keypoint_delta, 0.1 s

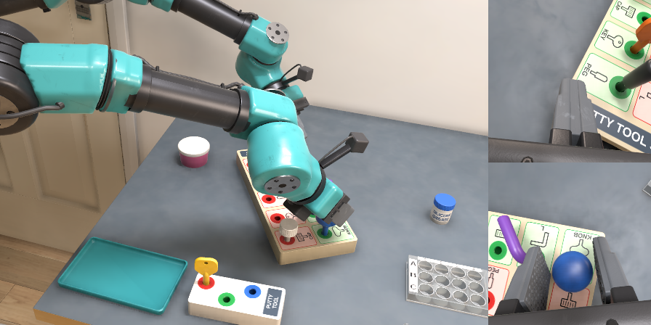R 170 582 676, 55 75 38, 57 0 -82, 44. L 139 621 939, 47 57 -67, -82 0 -57, 0. Camera 673, 2 59 80, 100 -4 0

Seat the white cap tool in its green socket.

R493475498485510492484510502 L500504499499502500499502500
